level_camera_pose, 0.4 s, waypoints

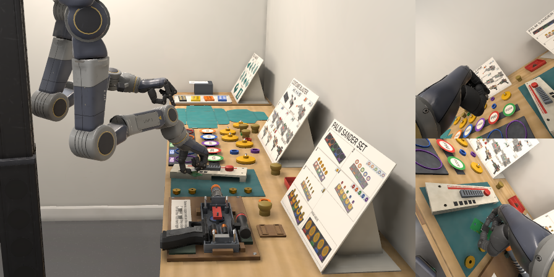R -40 572 1608, 1 100 0, 83 -1 55, 5, tips 18 32 106, 18 61 108, 6 44 68, -10 40 61, -21 40 55. L -121 394 1860, 64 77 2, -77 64 -2, 0, tips 21 -44 80, 17 -47 124, 6 -44 74, -10 -40 66, -22 -39 59. Base. Camera 614, 0 27 96, 100 -1 0
R490643652501600500583499555005t500500500i500500500m500500500r500500500l500500500 L470599715564577502423564498000t500500500i500500500m500500500r500500500l500500500 B500500500

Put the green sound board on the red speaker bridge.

R497637628501600501593499537000t500504498i501493497m500500496r500501496l500500497 Lt500500501i499499501
